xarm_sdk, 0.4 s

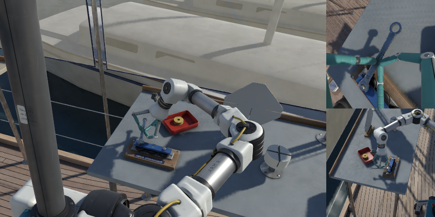R 613 15 26, -7 43 -90, 16 -88 -44, 4, tips 0 -17 167, 4 0 166, -4 1 166. Camera -216 -291 855, 77 20 -61, 28 -96 4
arm.set_servo_cartesian([613.5, 15.4, 26.4, -153.9, -0.3, 10.0])
arm.set_gripper_position(19)
arm.move_thumb(0.0, -16.9, 167.0)
arm.move_index(4.3, 0.2, 166.4)
arm.move_middle(-3.6, 0.8, 166.2)

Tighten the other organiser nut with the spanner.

arm.set_servo_cartesian([623.2, 20.2, 28.3, -153.9, -0.5, 9.9])
arm.set_gripper_position(37)
arm.move_thumb(0.0, -1.0, 157.3)
arm.move_index(-13.5, -8.2, 154.0)
arm.move_middle(12.6, -7.2, 154.8)
